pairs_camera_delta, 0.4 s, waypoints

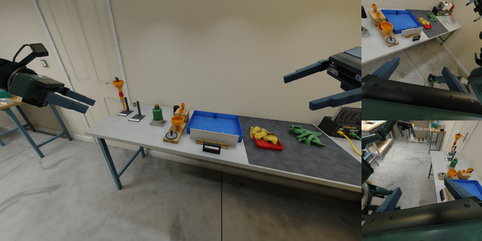R 289 -75 296, -84 29 45, 14 -69 71, 110. L -272 -46 357, 78 37 51, 44 26 -86, 110. Base. Head -11 29. Camera 522, 0 -87 -49

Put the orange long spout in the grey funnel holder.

R: position x=+0 y=-64 z=-36 | L: position x=+0 y=-64 z=-36
